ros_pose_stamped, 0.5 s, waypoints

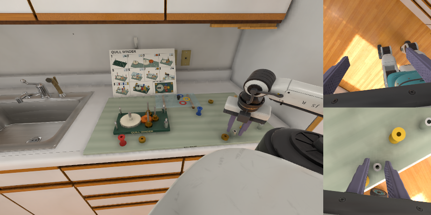R 135 -580 43, 4 -29 -96, -99 -12 0, 34. L 319 192 244, 0 0 -100, 0 -100 0, 128. Base. Head -51 35. Camera 125 -69 445, 51 -64 -57, -78 -62 0
right_pose: {position: {x: 0.1348, y: -0.5804, z: 0.0427}, orientation: {x: 0.740, y: -0.656, z: 0.112, w: 0.098}}
right_gripper: {position: 0.0339}
left_pose: {position: {x: 0.3191, y: 0.1920, z: 0.2438}, orientation: {x: 1.000, y: 0.000, z: 0.000, w: 0.001}}
left_gripper: {position: 0.1280}
base: {forward: 0.0000, left: 0.0000, turn_left: 0.000}
head: {pan: -0.897, tilt: 0.610}

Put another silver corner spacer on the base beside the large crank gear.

right_pose: {position: {x: 0.1347, y: -0.5813, z: 0.0328}, orientation: {x: 0.740, y: -0.656, z: 0.113, w: 0.098}}
right_gripper: {position: 0.0000}
left_pose: {position: {x: 0.3195, y: 0.1925, z: 0.2439}, orientation: {x: 1.000, y: 0.000, z: 0.002, w: 0.000}}
base: {forward: 0.0003, left: -0.0001, turn_left: 0.000}
